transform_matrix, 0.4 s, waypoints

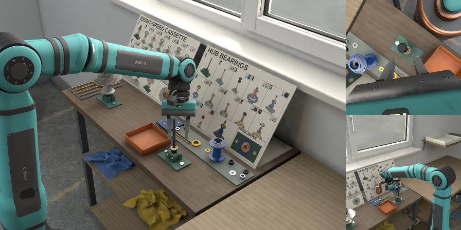R 588 -22 82, -24 -29 -93, -78 63 0, 46. Camera -57 -912 873, 48 69 -54, 82 -58 0
matrix: -0.584 -0.776 -0.238 0.588 -0.720 0.630 -0.290 -0.022 0.375 0.002 -0.927 0.082; gripper: 0.046

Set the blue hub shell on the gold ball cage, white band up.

matrix: -0.471 -0.882 -0.021 0.671 -0.881 0.471 -0.032 -0.103 0.038 0.003 -0.999 0.114
